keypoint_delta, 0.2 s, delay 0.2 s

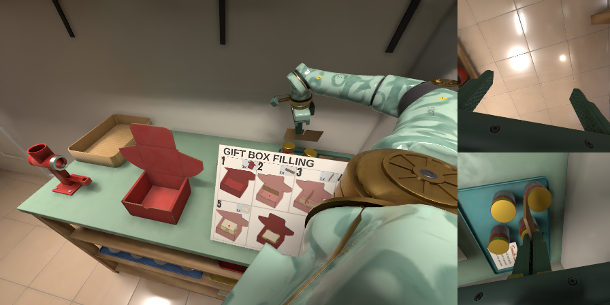R 269 402 576, 23 96 13, 9 -15 98, 2. L -589 540 -277, 0 100 0, -67 0 -74, 110. Base. Head -48 42. Camera 580, 0 67 74, 100 0 0

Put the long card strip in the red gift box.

R405487471491501505488503496 L500500500 B500500500
